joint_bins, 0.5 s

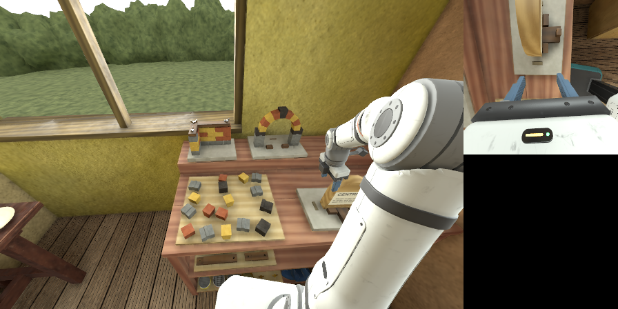R joints 16 13 115 -16 44 -109, 505 -176 244, 9 -23 -97, -97 -24 -3, 65. Torso joints 531. Base. Head 8 39. Camera 8 162 753, 77 10 -63, 13 -99 0

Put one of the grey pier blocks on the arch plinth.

73 111 173 95 110 201 151 128 128 128 128 128 128
